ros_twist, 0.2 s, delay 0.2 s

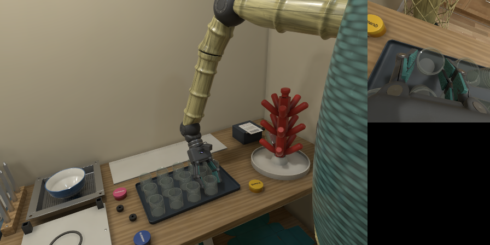R 609 -118 50, -61 21 -76, 33 95 0, 62. Camera 72 430 673, 70 -58 -42, -67 -74 -9

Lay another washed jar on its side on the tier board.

twist: {linear: {x: 0.000, y: 0.000, z: 0.000}, angular: {x: 0.00, y: 0.00, z: 0.00}}
gripper: {position: 0.041}
